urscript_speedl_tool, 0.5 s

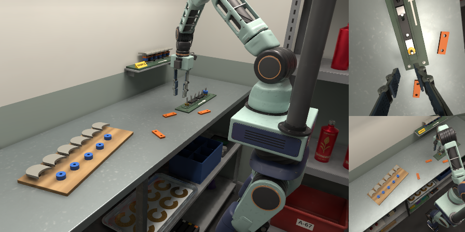R 53 441 1381, 0 100 1, 86 0 -51, 38. Base. Camera 531, 2 38 92, 100 -6 0

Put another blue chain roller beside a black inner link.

speedl(in_tool([-0.278, -0.024, -0.001, 0.00, 0.00, 0.00]), a=5)
rq_move(185)
set_base([0.000, 0.000, 0.000])
